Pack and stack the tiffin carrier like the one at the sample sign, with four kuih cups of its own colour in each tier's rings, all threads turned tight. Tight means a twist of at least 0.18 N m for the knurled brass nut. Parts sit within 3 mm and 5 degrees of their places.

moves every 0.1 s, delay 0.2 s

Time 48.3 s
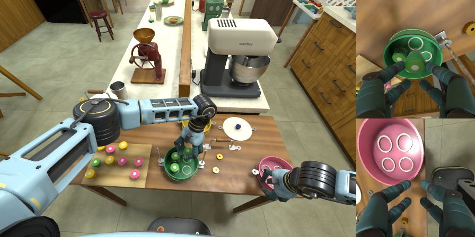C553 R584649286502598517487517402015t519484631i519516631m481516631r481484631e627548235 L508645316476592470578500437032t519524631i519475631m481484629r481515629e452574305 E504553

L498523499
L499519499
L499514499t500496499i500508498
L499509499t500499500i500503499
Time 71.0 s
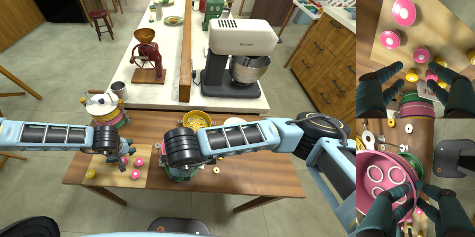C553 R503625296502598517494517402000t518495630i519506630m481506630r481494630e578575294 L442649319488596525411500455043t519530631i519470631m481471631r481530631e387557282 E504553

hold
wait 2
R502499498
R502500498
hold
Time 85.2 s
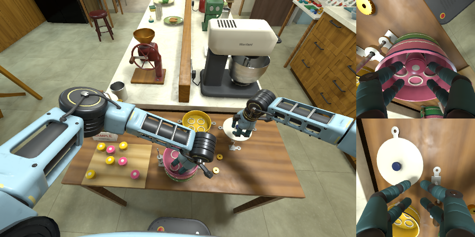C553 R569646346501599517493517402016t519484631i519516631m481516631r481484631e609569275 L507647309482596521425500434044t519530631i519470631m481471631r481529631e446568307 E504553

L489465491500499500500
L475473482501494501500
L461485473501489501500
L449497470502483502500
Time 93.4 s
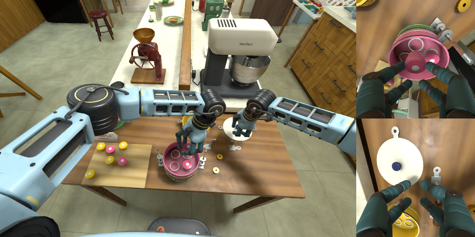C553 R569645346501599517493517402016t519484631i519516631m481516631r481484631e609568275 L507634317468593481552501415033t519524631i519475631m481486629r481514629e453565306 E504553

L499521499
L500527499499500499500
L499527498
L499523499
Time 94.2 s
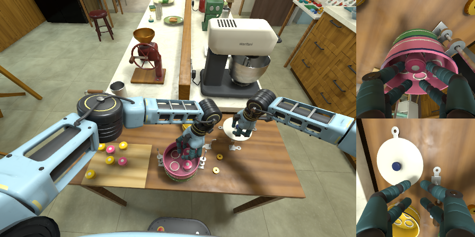C553 R569645346501599517493517402016t519484631i519516631m481516631r481484631e609568275 L507645317468593480552500415033t519524631i519475631m481486629r481514629e456570305 E504553

Lt500505499i500495499m500494500r500506500
Lt500506500i500494500m500487502r500512502
L499500499t500503500i500498500m500488502r500512502
Lm500490501
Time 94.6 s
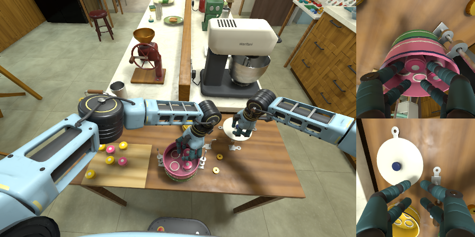C553 R569645346501599517493517402016t519484631i519516631m481516631r481484631e609568275 L507646317468593480552500415041t519528631i519471631m481483629r481518629e456571304 E504553

Lm500494501r500506501
hold
hold
L499489499
L498477499
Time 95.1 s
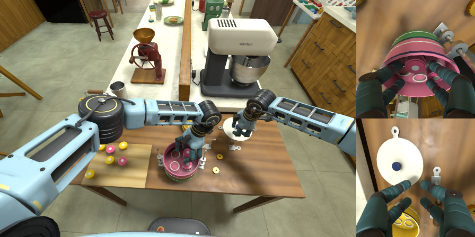C553 R569645346501599517493517402016t519484631i519516631m481516631r481484631e609568275 L507646317468593480552500415044t519531631i519470631m481471631r481529631e456571304 E504553

L497465499
L495459501500499500500
L485455505500494501500
L474456509500487501500
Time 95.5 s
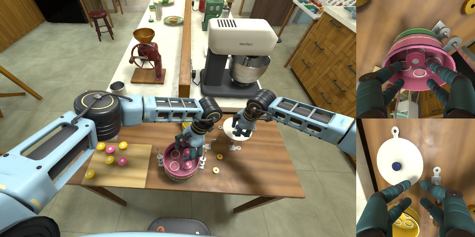C553 R569645346501599517493517402016t519484631i519516631m481516631r481484631e609568275 L507641317469593480552500415044t519531631i519470631m481471631r481530631e454568306 E504553

L464462511499477501500
L457471511499469501500
L452480510498464501500
L450487508498462502500
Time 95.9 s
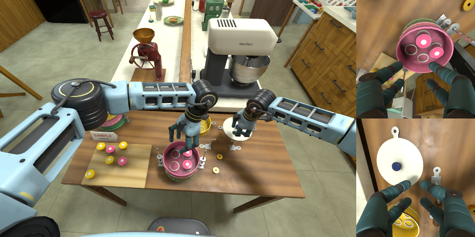C553 R569645346501599517493517402016t519484631i519516631m481516631r481484631e609569275 L501627320471593477562500422044t519531631i519470631m481471631r481530631e445562308 E504553

L449494505498462502500
L449500502498462501500
L449505499498462501500
L450508496498462501500
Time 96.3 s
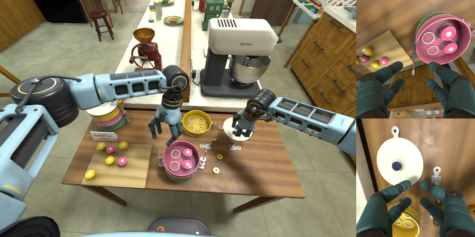C553 R569645346501599517493517402016t519484631i519516631m481516631r481484631e609568275 L486621323482592465589500454044t519531631i519470631m481471631r481530631e428560307 E504553

L451512494498462500500
L452516491498462500500
L454520489498462500500
L455522488498462500500
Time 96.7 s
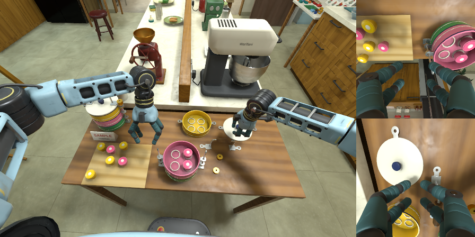C553 R569645346501599517493517402016t519484631i519516631m481516631r481484631e609568275 L470624322499591459600500496044t519531631i519470631m481471631r481530631e409562300 E504553

L458525486498463500500
L460528484498464500500
L463532483499470500500
L466534483499476500500
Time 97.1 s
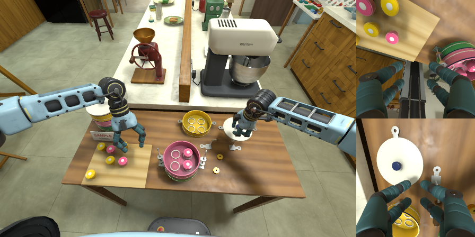C553 R569645346501599517493517402016t519484631i519516631m481516631r481484631e610569275 L456631319517590461592500539044t519531631i519470631m481471631r481530631e393563288 E504553

L473535485500485500500
L481533488
L490523492
hold
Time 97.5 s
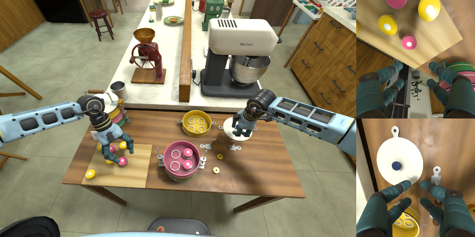C553 R569645346501599517493517402016t519484631i519516631m481516631r481484631e610569275 L445642314528590466576500565044t519531631i519470631m481471631r481530631e385564277 E504553

hold
hold
hold
hold
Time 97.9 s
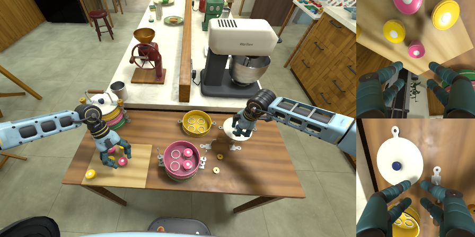C553 R569645346501599517493517402016t519484631i519516631m481516631r481484631e610569275 L442648313529590467575500566044t519531631i519470631m481471631r481530631e384566275 E504553

hold
hold
L502499500
hold
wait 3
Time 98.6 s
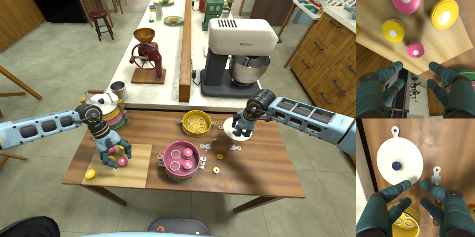C553 R569645346501599517493517402016t519484631i519516631m481516631r481484631e610569275 L442648313529590467575500566044t519531631i519470631m481471631r481530631e384566275 E504553

L500508499
L500516498
L500521498
L500522498e507506508
L500519499500500500500
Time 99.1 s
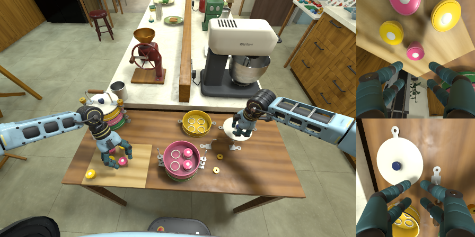C553 R569645346501599517493517402016t519484631i519516631m481516631r481484631e610569275 L442651313529590467575500566044t519531631i519470631m481471631r481530631e385567276 E504553

L500515499
L500510499
hold
L500501499
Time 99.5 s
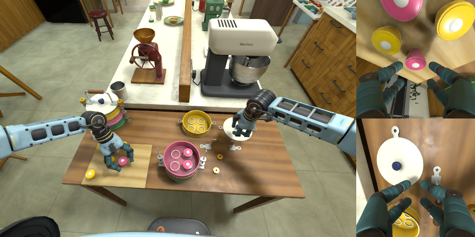C553 R569645346501599517493517402016t519484631i519516631m481516631r481484631e610569275 L442657313529590467575500566044t519531631i519470631m481471631r481530631e387569278 E504553

Lt500494500i500506500m500505500r500495500
Lt500489500i500510500
Lt500495500i500505500m500505500r500495500
Lt500498500m500505500r500495500
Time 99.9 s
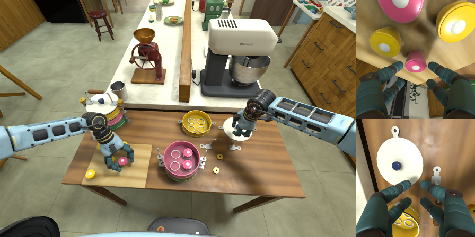C553 R569645346501599517493517402016t519484631i519516631m481516631r481484631e610569275 L442658313529590467575500566039t519528631i519472631m481472631r481528631e387569278 E504553

Lm500503500r500497500
Lt500495499i500507499m500505499r500495499
Lt500493498i500510497m500507497r500493497
Li500510497m500506498r500494498
Lt500493498i500511497m500505498r500495498
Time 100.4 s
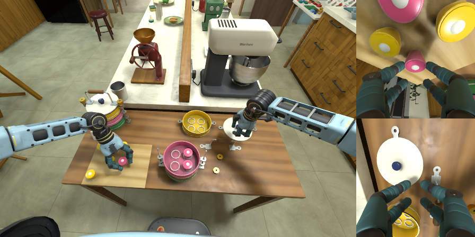C553 R569645346501599517493517402016t519484631i519516631m481516631r481484631e610569275 L442658313529590467575500566033t519524631i519475632m481479631r481521631e387569278 E504553

hold
Lr500498500
Lm500501500
hold
L501494500
L502485500
L506475504
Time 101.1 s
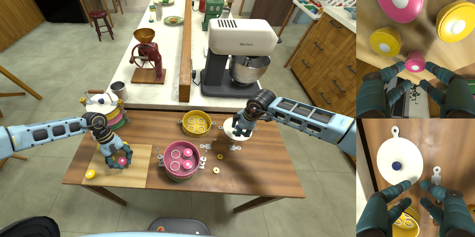C553 R569645346501599517493517402016t519484631i519516631m481516631r481484631e610569275 L442658313529590467575500566032t519523631i519475631m481485629r481515629e387569278 E504553

L512468508
L521464514
L529462518
L537461520
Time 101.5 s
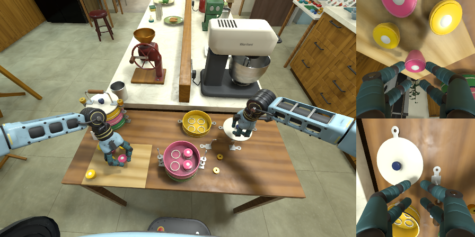C553 R569645346501599517493517402016t519484631i519516631m481516631r481484631e610569275 L444652314529590467575500566032t519523631i519475631m481485629r481515629e386567278 E504553

L543460519
L549461517
L553464513
L557469509
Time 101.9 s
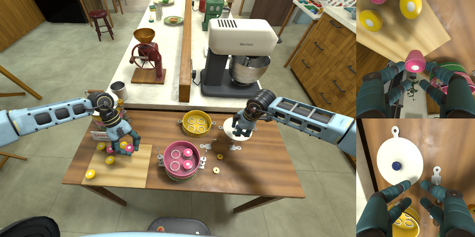C553 R569645346501599517493517402016t519484631i519516631m481516631r481484631e609569275 L455639320529590467575500566032t519523631i519475631m481485629r481515629e390565284 E504553

L560474504
L562481498e537499528
L562488492e537499525
L558497487
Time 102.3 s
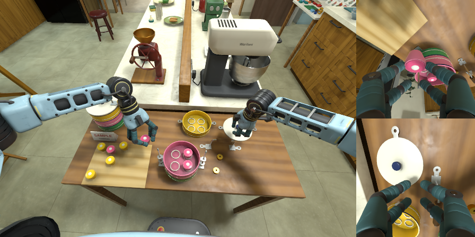C553 R569645346501599517493517402016t519484631i519516631m481516631r481484631e609569275 L473628324528590467575501566032t519523631i519475631m481485629r481515629e400564293 E504553

L551506483
L540515483
L529522485
L518521489
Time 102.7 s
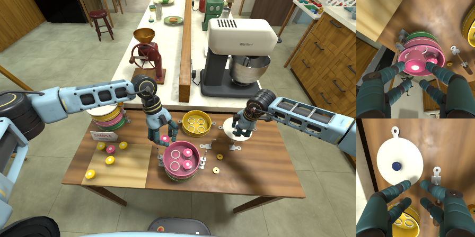C553 R569645346501599517493517402016t519484631i519516631m481516631r481484631e609569275 L492627321528590467575501566032t519523631i519475631m481485629r481515629e411565301 E504553

L508514494
hold
hold
hold
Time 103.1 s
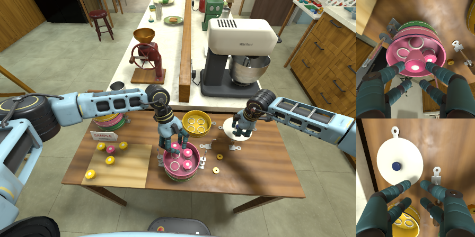C553 R569645346501599517493517402016t519484631i519516631m481516631r481484631e609569275 L500633317528590467575501566032t519523631i519475631m481485629r481515629e417568302 E504553

hold
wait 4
L498510499
L499521499
L499527499
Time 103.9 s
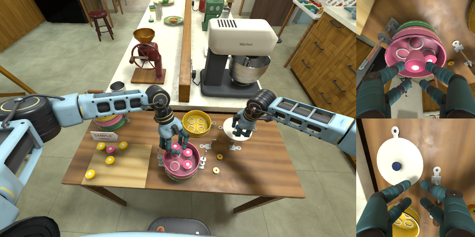C553 R569645346501599517493517402016t519484631i519516631m481516631r481484631e609569275 L500634317529590467575500566032t519523631i519475631m481485629r481515629e417569302 E504553

L499528499
L499523499
L499519498t500495499i500508498
L499511499t500498500i500503500
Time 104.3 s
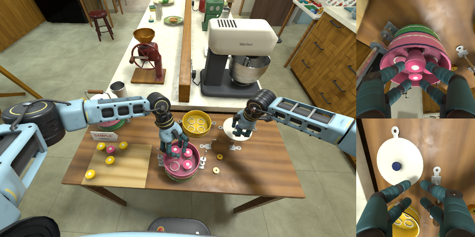C553 R569645346501599517493517402016t519484631i519516631m481516631r481484631e609569275 L500642317529590467575501566032t519523631i519475631m481485629r481515629e418572302 E504553

L499506499t500501500i500499500m500499500r500501500
Lt500503500i500497500m500497500r500504500
Lt500505499i500495499m500494500r500506500
Lt500507500i500494500m500489502r500511502
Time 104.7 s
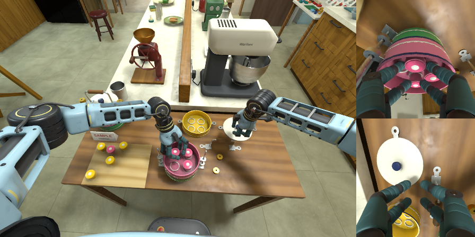C553 R569645346501599517493517402016t519484631i519516631m481516631r481484631e609569275 L500646317529590467575500566035t519525631i519474632m481485629r481515629e419574301 E504553

Lt500504500i500498500m500489502r500511502
Lm500491502
Lr500505501
Lr500503500
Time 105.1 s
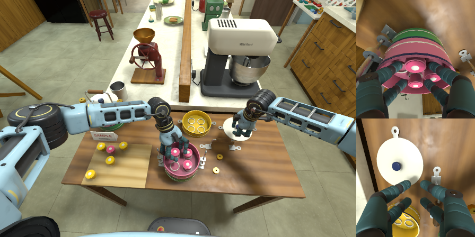C553 R569645346501599517493517402016t519484631i519516631m481516631r481484631e609569275 L500646317529590467575500566045t519531631i519469631m481474630r481526631e419574301 E504553

Lm500498500
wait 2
L500488499
L500476499
L499462499
L496455501
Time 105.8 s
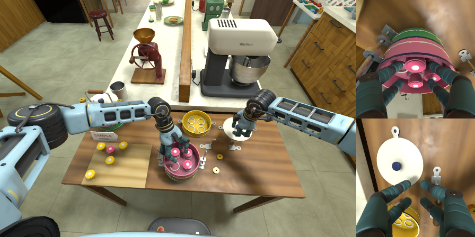C553 R569645346501599517493517402016t519484631i519516631m481516631r481484631e609569275 L500646317529590467575500566044t519531631i519470631m481470631r481530631e419574301 E504553

L485455508500498500500
L472459517500496500500
L455471524500492500500
L443483527499489500500
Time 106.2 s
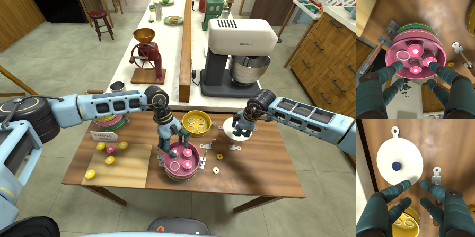C553 R569645346501599517493517402016t519484631i519516631m481516631r481484631e609569275 L499632318529590468574500567044t519531631i519470631m481470631r481530631e415568302 E504553

L435495526499486500500
L431503522500485500500
L430510517500485500500
L429514512500485500500e465496469
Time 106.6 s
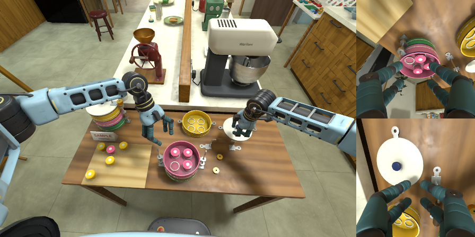C553 R569645346501599517493517402016t519484631i519516631m481516631r481484631e609569275 L483625327533590471566500575044t519531631i519470631m481470631r481530631e404564297 E504553

L429517507500484500500e468495469
L430519503500484501500
L431523497500484501500
L434525493500485501500
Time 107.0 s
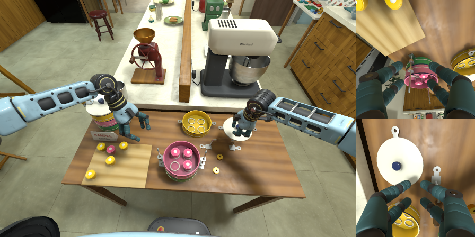C553 R569645346501599517493517402016t519484631i519516631m481516631r481484631e610569275 L460629332538590477552500585044t519531631i519470631m481470631r481530631e392563286 E504553

L440528489500488501500
L448530488500491500500
L460531488500494500500
L472530490
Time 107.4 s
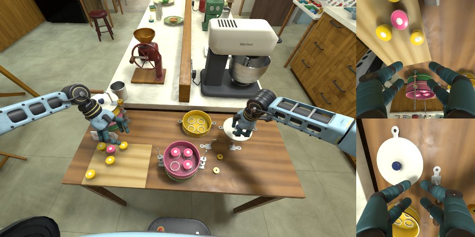C553 R569645346501599517493517402016t519484631i519516631m481516631r481484631e610569275 L438637332541590484537500593044t519531631i519470631m481470631r481530631e384562275 E504553

L484521493
L493511496
L498504498501500501500
hold
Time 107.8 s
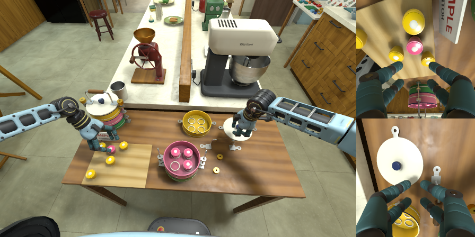C553 R570645346501599517493517402016t519484631i519516631m481516631r481484631e610569275 L427647329542589486532500595044t519531631i519470631m481470631r481530631e382564271 E504553

hold
hold
L500507499
L501515499
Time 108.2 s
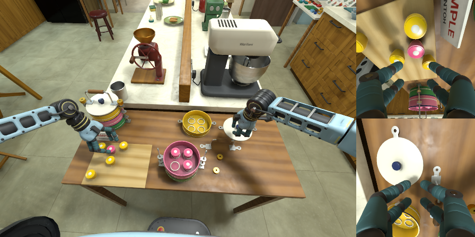C553 R569645346501599517493517402016t519484631i519516631m481516631r481484631e610569275 L426648328542590486532500595044t519531631i519470631m481470631r481530631e381564271 E504553

L501521499
L501521499
L500519499
L500515499
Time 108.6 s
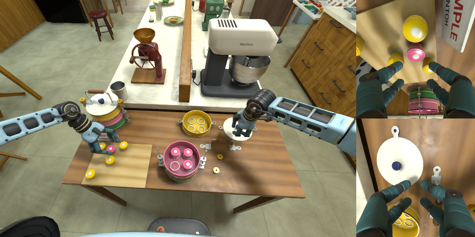C553 R569645346501599517493517402016t519484631i519516631m481516631r481484631e610569275 L426652329542590486532500595044t519531631i519470631m481470631r481530631e382565272 E504553

hold
L501504499
L501501499
Lt500494500i500505500m500506500r500495500
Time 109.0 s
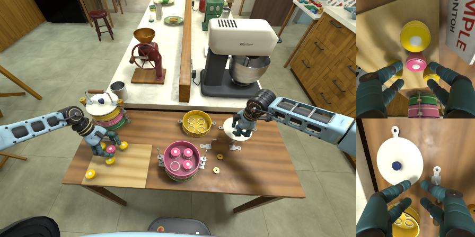C553 R569645346501599517493517402016t519484631i519516631m481516631r481484631e610569275 L426658328542590486532500595044t519531631i519470631m481470631r481530631e384568273 E504553

Lt500489500m500510500
Lt500493500i500505500m500505500
Lt500495500i500506500m500505500r500495500
Lt500501500i500501500m500503500r500495500
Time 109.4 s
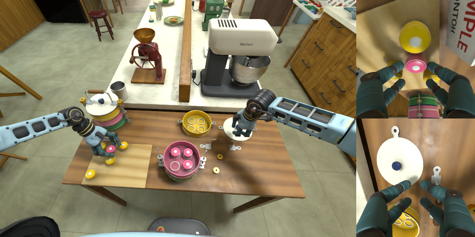C553 R569645346501599517493517402016t519484631i519516631m481516631r481484631e610569275 L426658328542590486532500595036t519525631i519473631m481474631r481527631e384568274 E504553

Lr500495500
Lt500496499i500506498m500503499r500497499
Lt500493498i500511497m500507498r500494498
hold
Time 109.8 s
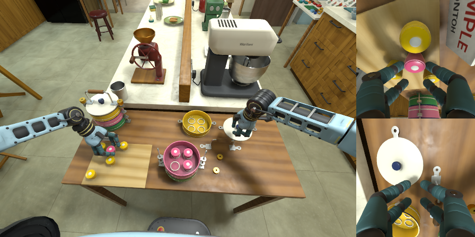C553 R569645346501599517493517402016t519484631i519516631m481516631r481484631e610569275 L426658328542590486532500595035t519524631i519473632m481479631r481522631e384568274 E504553

Lt500493499
hold
hold
Lt500494498
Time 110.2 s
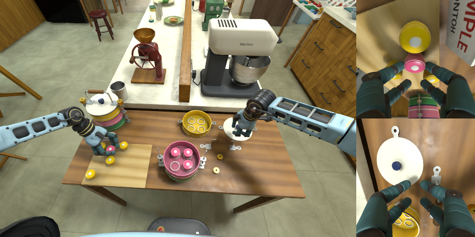C553 R569645346501599517493517402016t519484631i519516631m481516631r481484631e610569275 L426658328542590486532500595032t519523631i519474631m481485629r481517629e384568273 E504553

hold
hold
hold
hold
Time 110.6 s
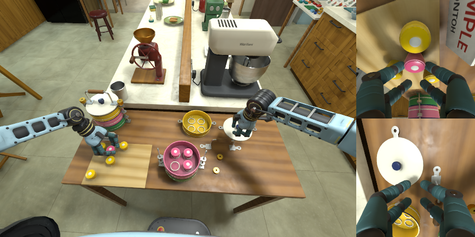C553 R569645346501599517493517402016t519484631i519516631m481516631r481484631e610569275 L426658328542590486532500595032t519523631i519474631m481486629r481516629e384568274 E504553

L501499499
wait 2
L502489500
L504479501
L510470505500499500500
L518466510500496500500
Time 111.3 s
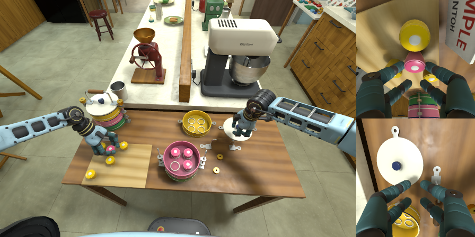C553 R569645346501599517493517402016t519484631i519516631m481516631r481484631e610569275 L427657329542590486532500595032t519523631i519474631m481486629r481516629e384568273 E504553

L529466516500491500500
L539467519500486500500
L548469520500482500500e508494516
L554471519500478500500
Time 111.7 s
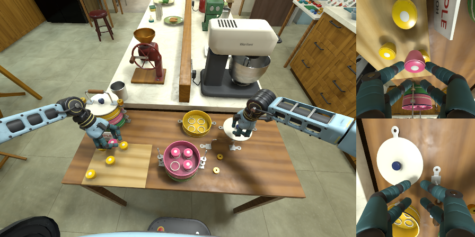C553 R569645346501599517493517402016t519484631i519516631m481516631r481484631e610569275 L433646333542590489526500597032t519523631i519474631m481486629r481516629e383565274 E504553

L559474515500476499500
L561477509500475499500
L563478503500475499500
L563480496500474499500
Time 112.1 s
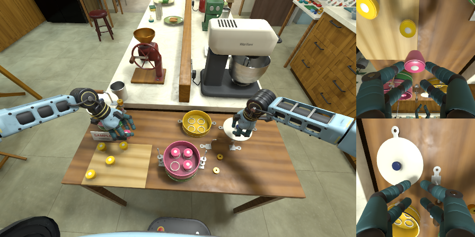C553 R569645346501599517493517402016t519484631i519516631m481516631r481484631e610569275 L451637339543590499502500600032t519523631i519474631m481486629r481516629e385563278 E504553

L563482488500474499500
L561485480500474499500
L559487471500474499500
L555489464500473499500e521504520
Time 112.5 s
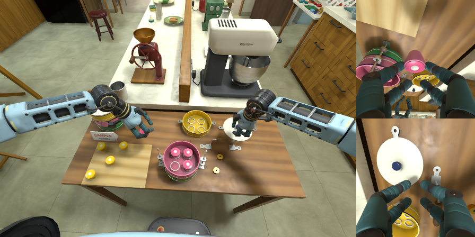C553 R569645346501599517493517402016t519484631i519516631m481516631r481484631e609569275 L469632339542590510477500597032t519523631i519474631m481486629r481516629e390563284 E504553

L550492457500474499500e524508520
L545496453500476499500e526511520
L537501452500481499500
L530506455500486499500
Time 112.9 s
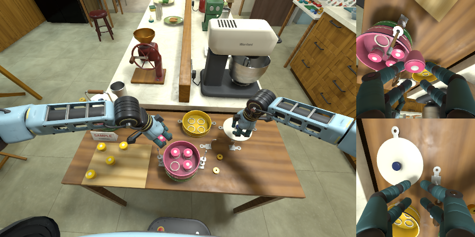C553 R569645346501599517493517402016t519484631i519516631m481516631r481484631e609569275 L489628326536590523447499585032t519523631i519474631m481486629r481516629e396564290 E504553

L522512461500492499500
L515517469
L508514480
hold
